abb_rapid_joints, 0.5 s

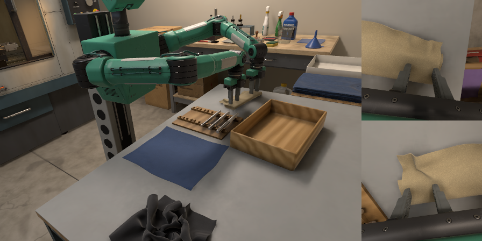R joints 94 -7 -97 74 -84 84 -79, 547 178 31, 0 0 -100, 35 94 0, 40. L joints 108 53 -118 97 100 -75 20, 608 340 31, 0 -1 -100, 35 94 -1, 40. Torso joints 497. Base. Camera 858 -877 514, -45 76 -48, 88 48 -6
T_ROB_R: MoveAbsJ [93.8,-6.9,-97.3,74.2,-84.5,83.6,-79.0], vmax, fine, tool0;
T_ROB_R: g_MoveTo 40.2;
T_ROB_L: MoveAbsJ [108.4,52.6,-118.1,96.7,99.9,-75.2,19.7], vmax, fine, tool0;
T_ROB_L: g_MoveTo 40.0;
Set_torso [497.1];
Set_base [0.0,0.0,0.0];

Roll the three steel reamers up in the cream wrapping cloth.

T_ROB_R: MoveAbsJ [93.4,-6.5,-97.6,71.3,-84.4,84.0,-82.2], vmax, fine, tool0;
T_ROB_L: MoveAbsJ [106.9,49.7,-117.2,92.8,100.4,-75.1,18.8], vmax, fine, tool0;
T_ROB_L: g_MoveTo 40.1;
Set_base [-0.1,0.2,0.0];
